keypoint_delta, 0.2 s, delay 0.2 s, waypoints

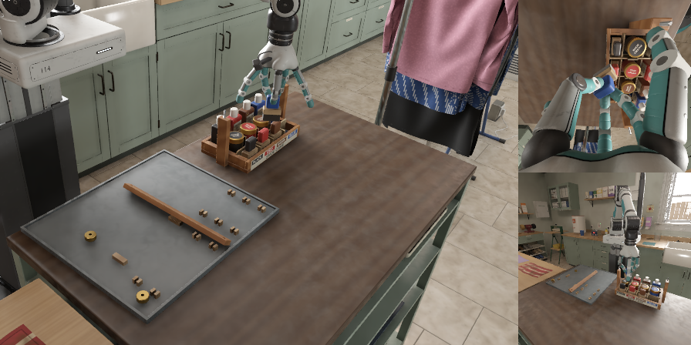R 91 590 1211, -1 100 -1, -4 1 100, 16, tips 0 -16 147, 89 -29 145, 9 13 147, -9 13 146, -95 -31 143. Base. Camera 1683, 5 57 82, 100 -9 0

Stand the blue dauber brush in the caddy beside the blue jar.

R543527605513500522489499483t500512494i500500500m497490495r502491496l500500500 B500500500
